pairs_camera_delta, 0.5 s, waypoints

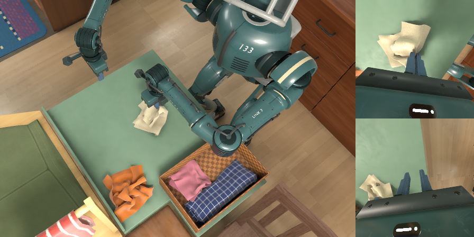R -295 -165 1275, -4 42 91, -60 -74 31, 25. L -75 -52 1293, -4 41 91, 79 -54 28, 4. Base. Camera 1212, 4 -42 -91

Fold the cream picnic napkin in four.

R: position x=+0 y=+0 z=+0 | L: position x=+14 y=-4 z=+18 rotation rx=+0.1 ry=+0.1 rz=+0.0 grip=+2
